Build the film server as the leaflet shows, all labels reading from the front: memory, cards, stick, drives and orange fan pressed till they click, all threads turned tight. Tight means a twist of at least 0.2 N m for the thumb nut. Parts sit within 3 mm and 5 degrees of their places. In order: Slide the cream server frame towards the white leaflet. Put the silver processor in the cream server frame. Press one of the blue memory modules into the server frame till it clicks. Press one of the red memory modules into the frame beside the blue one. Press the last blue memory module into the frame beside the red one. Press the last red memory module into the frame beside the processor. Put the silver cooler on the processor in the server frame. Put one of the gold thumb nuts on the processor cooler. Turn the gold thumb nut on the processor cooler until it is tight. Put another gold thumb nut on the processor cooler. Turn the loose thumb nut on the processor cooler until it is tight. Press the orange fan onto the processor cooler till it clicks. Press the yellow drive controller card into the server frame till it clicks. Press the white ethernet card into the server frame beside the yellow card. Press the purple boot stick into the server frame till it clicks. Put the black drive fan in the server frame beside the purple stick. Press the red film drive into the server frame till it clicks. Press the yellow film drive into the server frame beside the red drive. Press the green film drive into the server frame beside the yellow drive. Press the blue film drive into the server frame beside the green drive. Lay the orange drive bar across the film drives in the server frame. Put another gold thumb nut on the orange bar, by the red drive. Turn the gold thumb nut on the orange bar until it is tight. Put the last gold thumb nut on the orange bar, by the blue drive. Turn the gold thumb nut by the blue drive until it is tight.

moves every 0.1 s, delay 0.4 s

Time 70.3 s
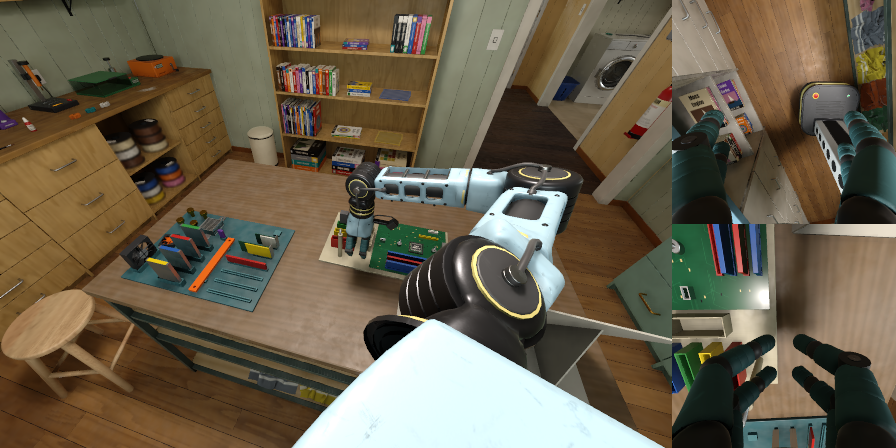C544 R511636364500600497473497404016t519484631i519517631m481516631r481484631e574560333 L399607192500600500558500582112t519566631i519434631m481434631r481566631e431557123 E445544

hold
hold
hold
hold
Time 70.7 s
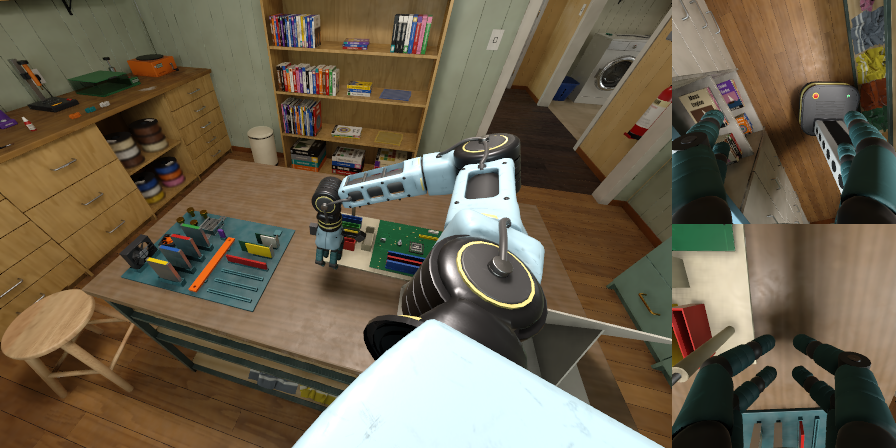C544 R496646361500600497473497404016t519484631i519517631m481516631r481484631e560557342 L399607192500600500558500582112t519566631i519434631m481434631r481566631e432556122 E445544

hold
B503501500
B511503500
B517504500
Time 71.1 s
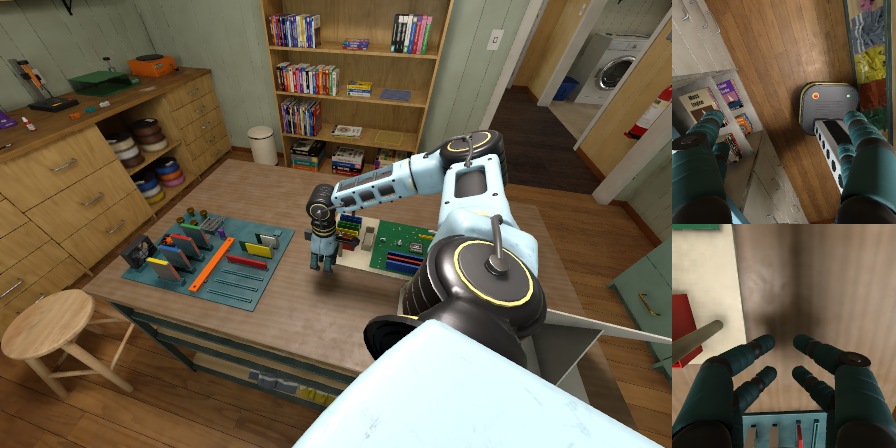C544 R494648361500600497473497404016t519484631i519517631m481516631r481484631e559557343 L399607192500600500558500582112t519566631i519434631m481434631r481566631e431557122 E445544

B515504500
hold
hold
hold
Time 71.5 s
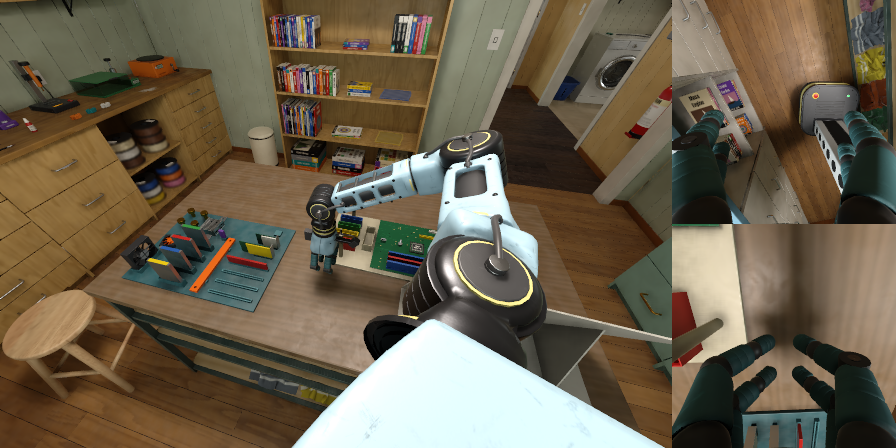C544 R493648361499600497473497404016t519484631i519517631m481516631r481484631e556557344 L398607192499600500558500582112t519566631i519434631m481434631r481566631e429557123 E445544

hold
hold
hold
hold
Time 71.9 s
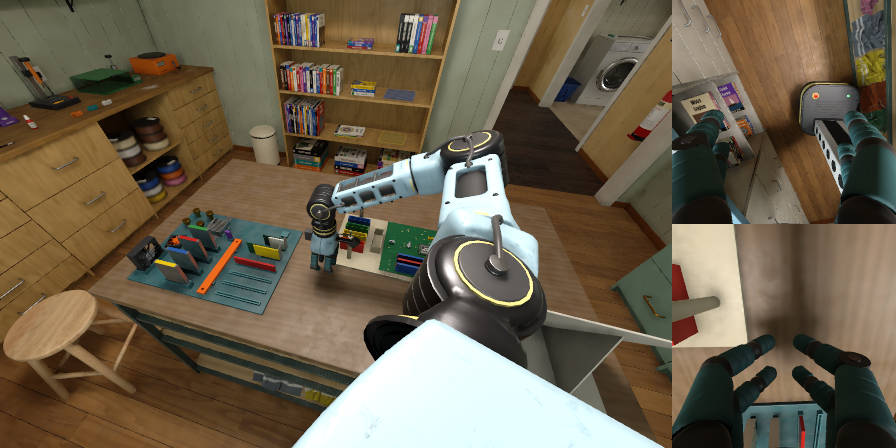C544 R495648360500600497473497404016t519484631i519517631m481516631r481484631e561557342 L400607191500600500558500582112t519566631i519434631m481434631r481566631e433557122 E445544

hold
hold
hold
hold
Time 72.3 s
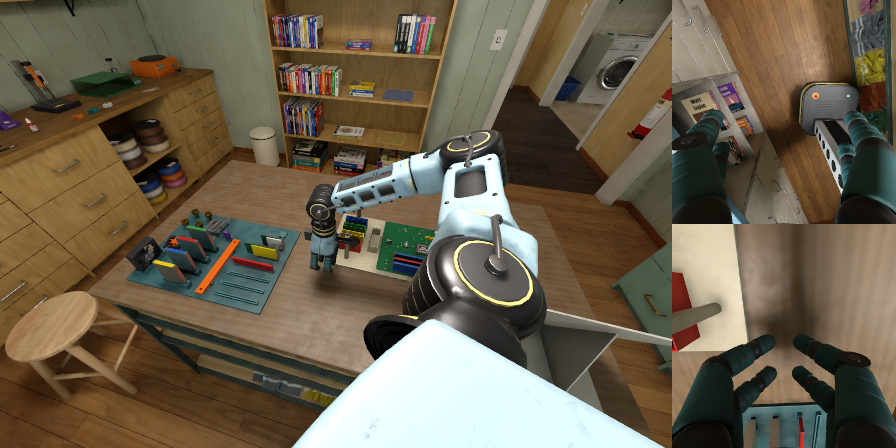C544 R494648361500600497473497404016t519484631i519517631m481516631r481484631e559557342 L399607192500600500558500582112t519566631i519434631m481434631r481566631e432556122 E445544

hold
R486496501
R471492503
R453488505501500500500
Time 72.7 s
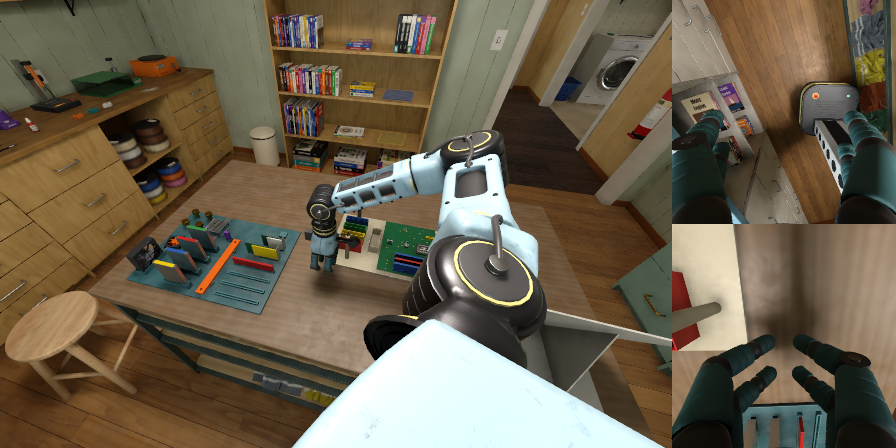C544 R494648361499600497473497404016t519484631i519517631m481516631r481484631e559557343 L399607192500600500558500582112t519566631i519434631m481434631r481566631e431556122 E445544

R442485507
R434483507
R432483507501499500500
R431487507e434496503
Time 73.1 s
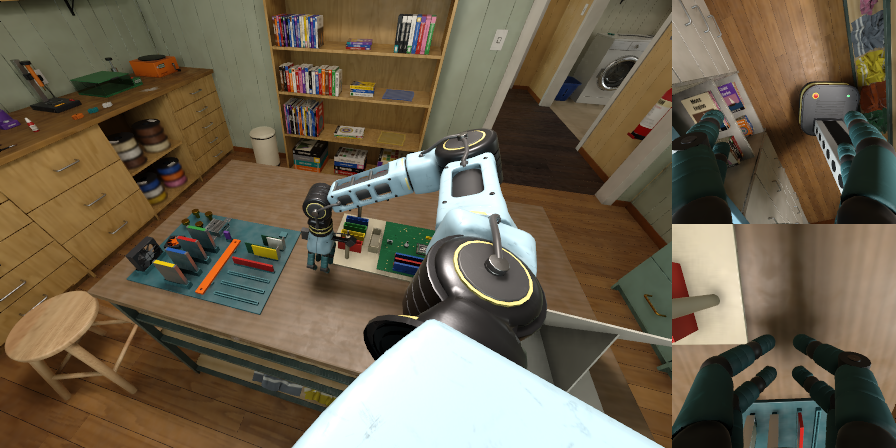C544 R488647362500600497473497404016t519484631i519517631m481516631r481484631e552556345 L399607192500600500558500582112t519566631i519434631m481434631r481566631e431556122 E445544

R431492507502499501500
R431497508
R434501508502500501500
R449510506
